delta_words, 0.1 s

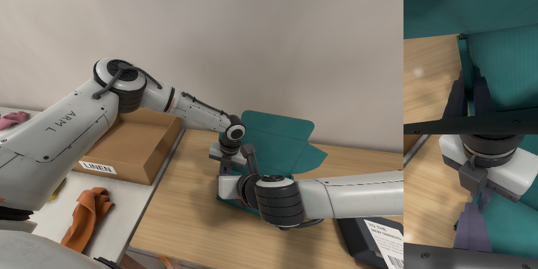R 83 406 277, -15 74 66, 99 11 10, 0. L 94 491 336, 0 100 0, 92 0 -38, 9. Base. Camera 512, 0 61 79, 100 0 0

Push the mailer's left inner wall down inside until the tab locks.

R left 5 down 15 away 3 tipaway 0 L down 2 near 1 tipaway 0 close 1 B500500500
